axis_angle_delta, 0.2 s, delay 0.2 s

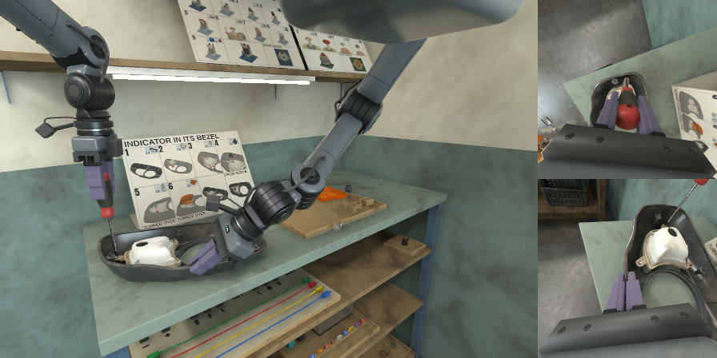R 278 197 896, 44 63 -65, 90 -23 38, 6. L 463 330 1039, 2 4 -100, 87 -50 -1, 32. Base. Camera -224 364 1217, 79 -55 -26, -58 -82 -2

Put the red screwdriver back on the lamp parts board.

right position: 0.1 0.0 -0.1; rotation: -0.62 -0.77 0.11 0.5; gripper: 0.0
left position: -0.1 0.1 0.9; rotation: 0.02 -0.14 0.99 5.0; gripper: 0.0
